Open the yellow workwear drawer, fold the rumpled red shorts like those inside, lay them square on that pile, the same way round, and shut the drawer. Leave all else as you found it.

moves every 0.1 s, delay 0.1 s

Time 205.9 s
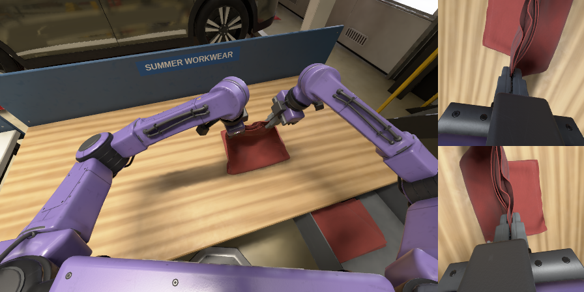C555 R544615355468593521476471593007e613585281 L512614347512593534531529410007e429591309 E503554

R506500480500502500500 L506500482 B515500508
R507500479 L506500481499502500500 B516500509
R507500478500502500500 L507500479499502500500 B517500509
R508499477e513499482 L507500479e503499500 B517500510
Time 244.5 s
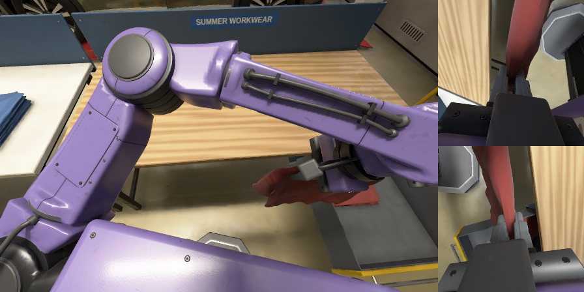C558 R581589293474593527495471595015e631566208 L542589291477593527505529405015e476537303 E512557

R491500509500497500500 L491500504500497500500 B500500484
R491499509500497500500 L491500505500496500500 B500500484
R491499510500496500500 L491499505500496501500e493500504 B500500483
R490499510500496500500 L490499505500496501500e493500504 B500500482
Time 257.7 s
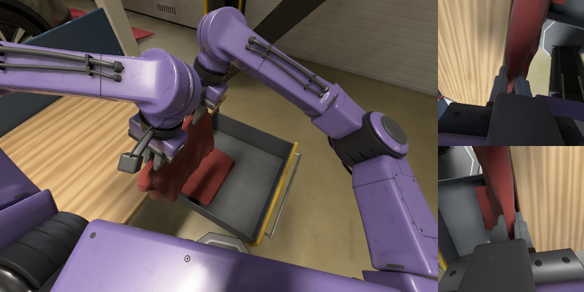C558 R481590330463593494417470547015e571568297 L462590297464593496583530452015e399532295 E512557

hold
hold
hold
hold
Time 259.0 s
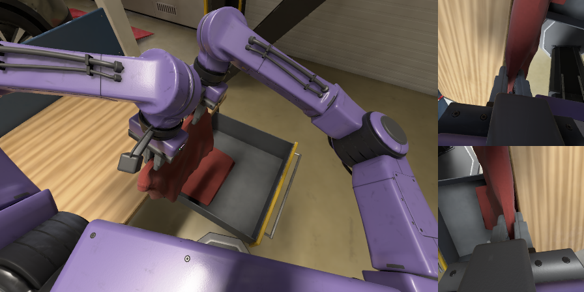C558 R481590330463593494417470547015e571568297 L462590297464593496583530452015e399532295 E512557

hold
R502501500 L502501500
R505502500500500501500 L505502501500500501500
R510505502501500502500 L510504502501500502500
R516507503 L516507503
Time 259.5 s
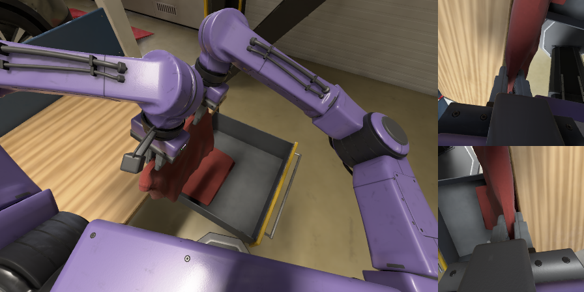C558 R482590330463593494417470547015e572569296 L463590297464593496582530452015e400531295 E512557

R524510505502500503500 L524511504502500503500
R530514506502500504500e530521492 L531514506502500504500
R538518508503500506500e536528488 L538517508503500505500e551495525
R546522510503500506500e540532484 L545521509504500505500e560499526
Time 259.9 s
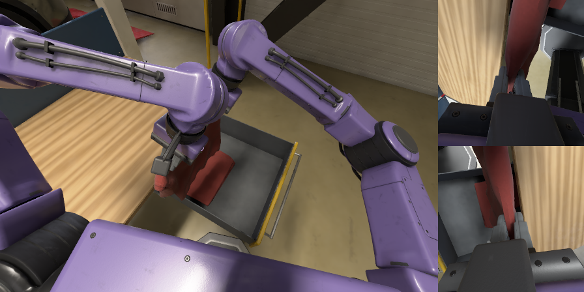C558 R491594332459591496418465546015e579573295 L472594299459591497581535453015e410529300 E512557

R551524511503500507500e542532479 L551524510504500506500e568502524
R553525511503500507500e542532475 L553526511505501507500e572505519
R553525511504500507500e539530472 L553525511505500507500e571509513
R550524510504501507500e534527472 L550524510505501506500
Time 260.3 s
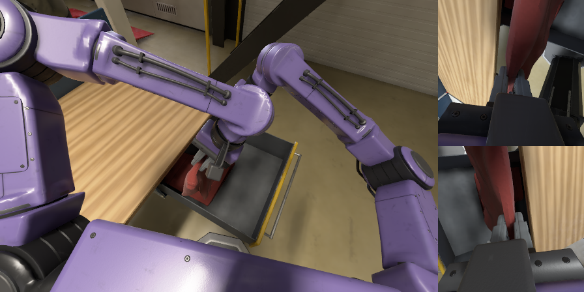C558 R508603336451587500422457545015e593585288 L489603302452588502577544454015e432529309 E512557

R544521509503501506500e527523474 L544521509504500505500
R537518508502500505500 L538518507503500504500
R529514506502500504500 L529514506502500503500
R521511505 L522510505502500502500
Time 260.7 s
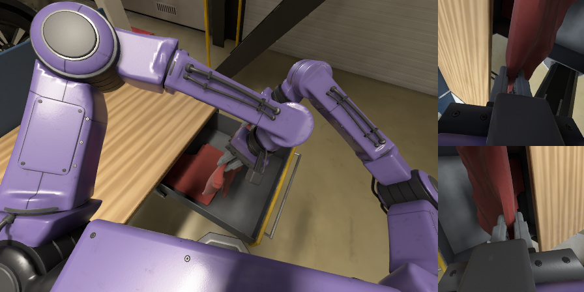C558 R523610339445583503426449544015e604594278 L504610305446584505574551457015e454533310 E512557

R514507503e511499491 L514507504
R509503502501500501500e509495494 L509504502501500501500
Re507494496
hold
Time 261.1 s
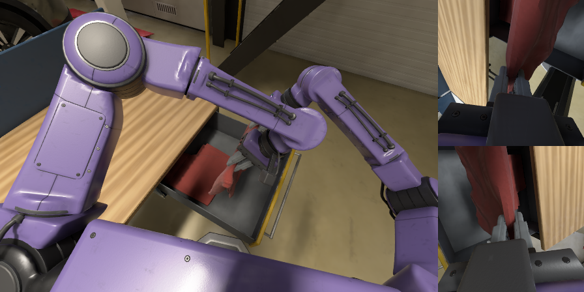C558 R529613340443582504427447543015e608594275 L510613306444583507573553457015e462535309 E512557

R500500500
hold
hold
hold
hold
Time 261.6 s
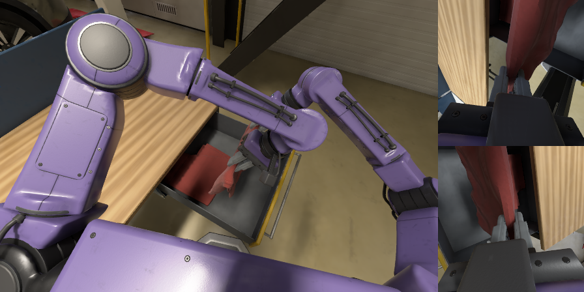C558 R529613340443582504427447543015e609594274 L510613306444583507573553457015e463536309 E512557

R500499499
hold
hold
R500500499
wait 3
R500502500e500503500 L500502500e500504500
R500508500e500509500 L500508500e500510500
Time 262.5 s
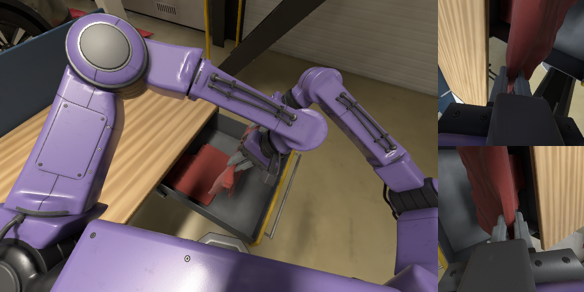C558 R529613340443582504427447543015e609594274 L510613306444583507573553457015e463536309 E512557

R500516500e500517500 L500517500e500518500
R499524500e500524499 L500525500e501524500
R499531500e500528499 L500531500e502528501
R500530500e500528499 L500530500e502528501
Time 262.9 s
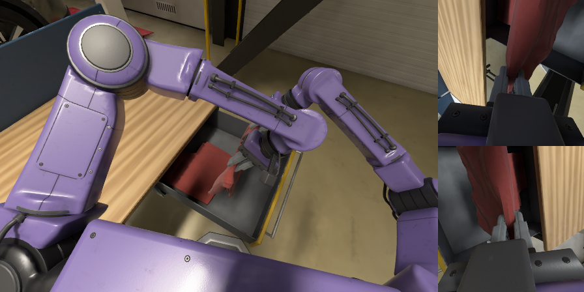C558 R529614340443582505427447543015e609593274 L510613307444583507573553457015e463535309 E512557

R500528500e501526499 L500528500e501526500
R500524499e501525500 L500524499e500525500
R500524499e501525500 L500524499e500525499
R500525499e500527500 L500526499e500526500
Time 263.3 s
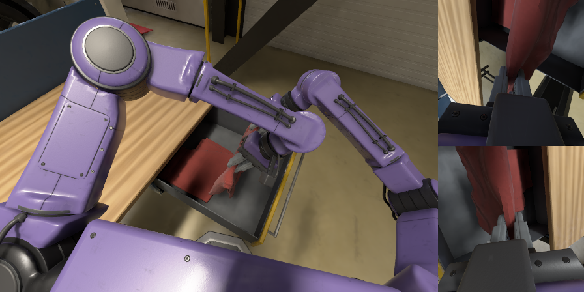C558 R529615340443582504427447543015e609593274 L510615307444583507573553457015e463536310 E512557

R500525500e500526500 L500525500e500526500
R500524500e500525500 L500523500e500525500
R500518500e500522501 L500518500e499521498
R500510500e500515501 Le499513498
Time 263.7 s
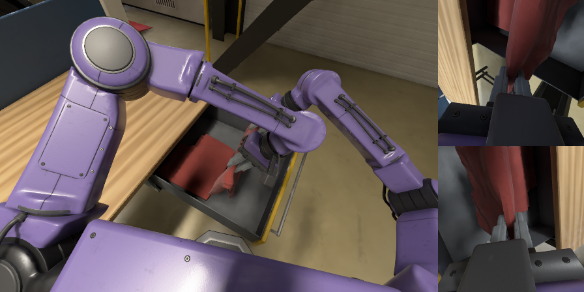C558 R529615340443582504427447543015e609593274 L510614306444583507573553457015e463536310 E512557

hold
hold
hold
hold
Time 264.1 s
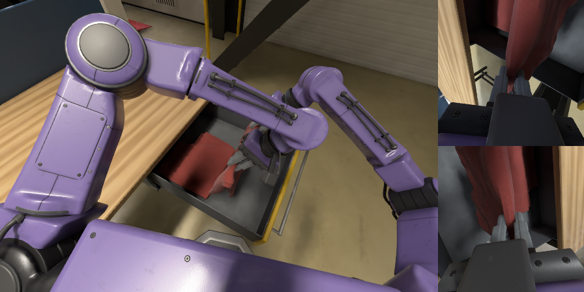C558 R529613340443582505427447543015e609594274 L510612307444583507573553457015e463536309 E512557

hold
hold
hold
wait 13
R456500524500500501500e475476530 L457500525501501501500e468477495
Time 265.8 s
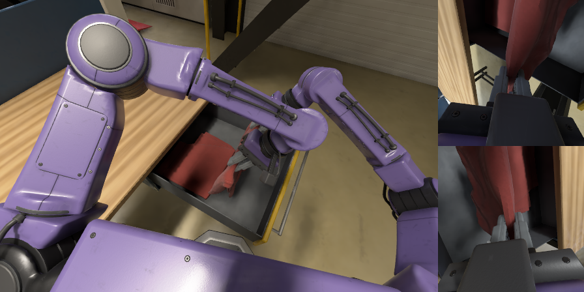C558 R529613340443582505427447543015e609594274 L510613307444583507573553457015e463536309 E512557

R412500549e441451556 L413500550e431469495
R382504568503500504500e412453564 L382504567503500505500e411476498
R384515568510501512500e411488543 L382517564508500513500e435498504
R409543554514502521500e431533516 L408545550513500522500e481522515
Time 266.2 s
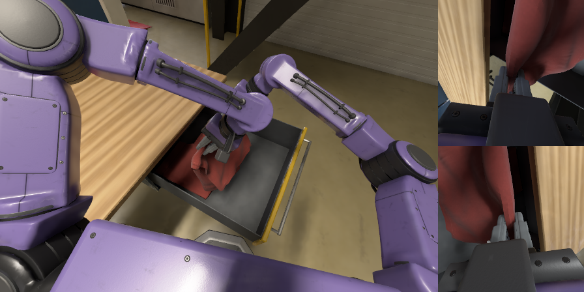C558 R501614356441580503428445542015e593582289 L482614323442581509572556458015e445528308 E511557

R453592530515502525500e461571489 L453592528514500525500e535557530
R495630507512502520500e484585472 L495628506511501520500e568591535
R536632482503502503500e514567467 L535629481502502503505e565597525
R557602467495501489500e533535472 L557601466494502488500e541579511
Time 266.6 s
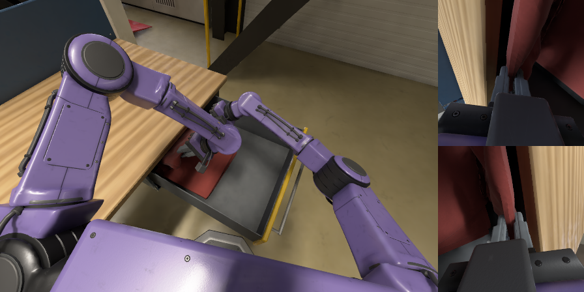C558 R484646366423562515445423532015e573599290 L465646333423561518554578468012e448545317 E511557

R548555468493500486500 L549556467493501484505
R525523481 L527524480496500490500
R507506494
R500502500499500499500
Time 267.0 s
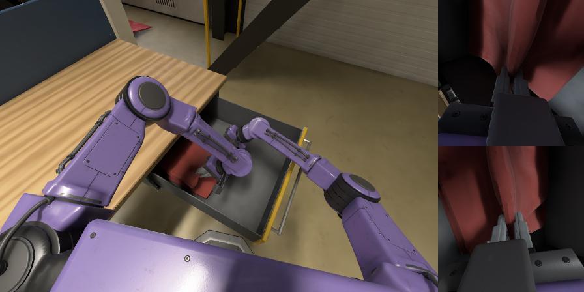C557 R499666358431572512436433537015e582609283 L480666324432572515563568463011e459565320 E511557

hold
hold
hold
hold
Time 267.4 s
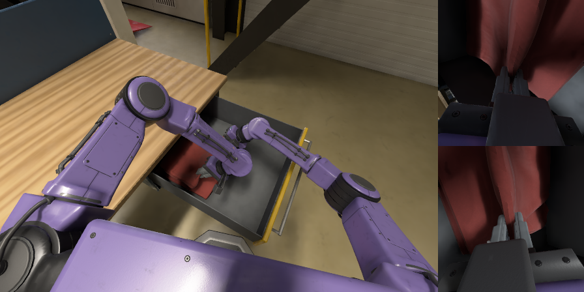C558 R499666357432572511436433538015e582608283 L480666324432572515564567462011e459566320 E512557

hold
R504503498 L504503498
R507507496 L508506495
R511510494 L511510493500500499500
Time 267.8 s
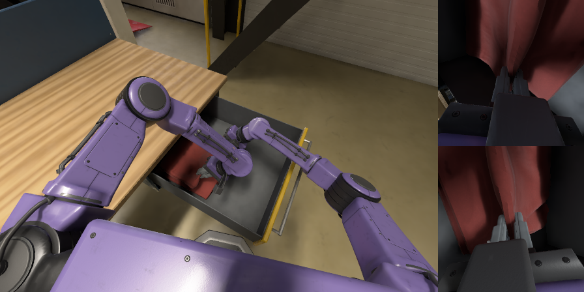C558 R500667357432572511436433538015e583608283 L481667323432572515564567462011e460566320 E512557

R512511493499500499500 L512511493
R512510493 L512511493499500498500
R511510492499500498500 L512510493
R512509493 L511508493499500498500
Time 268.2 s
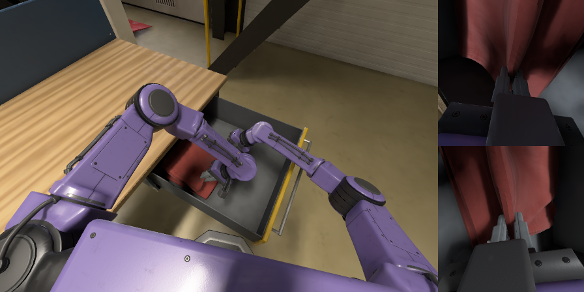C558 R504670355432573511435434538015e585610281 L485671321433573514565566462011e464569319 E512557

R511508494499500498500 L510507493499500498500e503509499
R509505495 L508505495
R506503496 L506504496
L504502498
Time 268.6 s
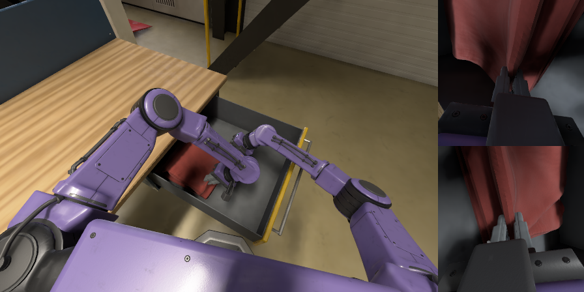C558 R507673353434574510434436539015e588610279 L488673319435574513566565461011e465572318 E512557

R502501499
hold
hold
hold
hold
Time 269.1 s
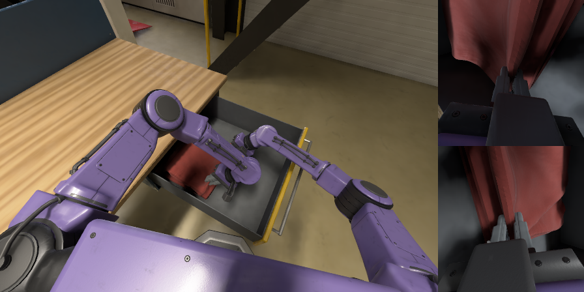C558 R508673352434574510434436539015e589610279 L489673319435574513566565461011e466572318 E512557

hold
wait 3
L500500500501500501510
L499501501501500502520
L498502501502500504500
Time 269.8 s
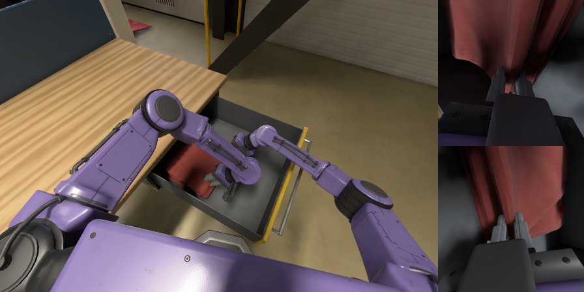C558 R508673352434574510434436539015e589610279 L489673319434574514565565462031e466572318 E512557

L497502501503500506506
L497502501504500508500
L496502502505500508500
L494503504505500507500
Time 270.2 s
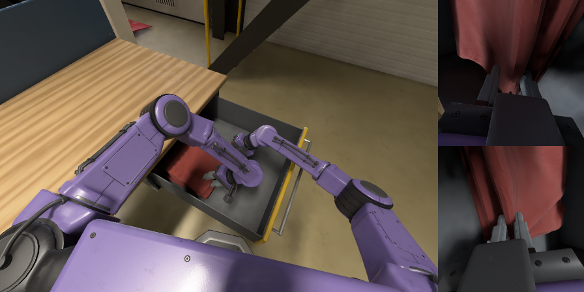C558 R508673352434574510434436539015e589610279 L488674319429568516561571464037e470573316 E512557

L491503506504501506500
L488504507
L486503507501500503500
L490503505e493503503
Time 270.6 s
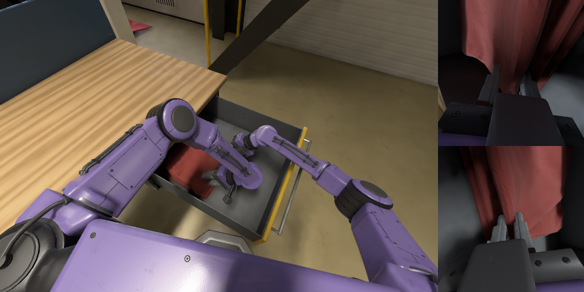C558 R508673352434574510434436539015e589610279 L486674321425563520556576467035e474575315 E512557

hold
hold
hold
hold
